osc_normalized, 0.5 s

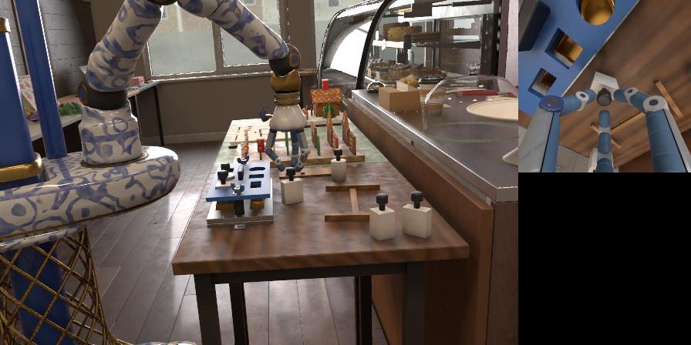R 438 -222 100, 0 0 -100, 96 -29 0, 30, tips 0 -23 146, 20 12 146, -20 11 146. Base. Camera -132 -1203 411, 42 86 -27, 89 -46 -7

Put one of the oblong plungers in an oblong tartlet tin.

[0.001, -0.004, -0.044, 0.000, 0.000, 0.000, 0.78, 0.000, 0.041, 0.000, -0.037, -0.026, 0.001, 0.037, -0.020, 0.001, 0.000, 0.000, 0.000]
